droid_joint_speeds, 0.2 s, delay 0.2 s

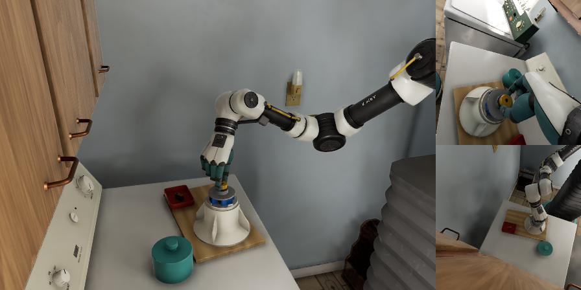R joints 21 38 100 66 -91 -40, 480 -340 166, 0 -1 -100, 61 80 -1, 13, tips 15 27 124, 15 66 125, 7 44 68, -10 40 60, -21 39 55. Torso joints 459. Base. Camera 693 427 634, -23 -88 -40, -97 26 0

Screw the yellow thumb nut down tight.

[-0.10, -0.69, 0.30, -1.78, -0.30, 1.60, 1.00, 0.000, 0.000, 0.000, 0.000, 0.000, 0.000, 0.000, 0.000, -0.007, 0.000, 0.000, 0.000, -0.001, 0.003, -0.005, 0.000, 0.000, 0.000, 0.00]
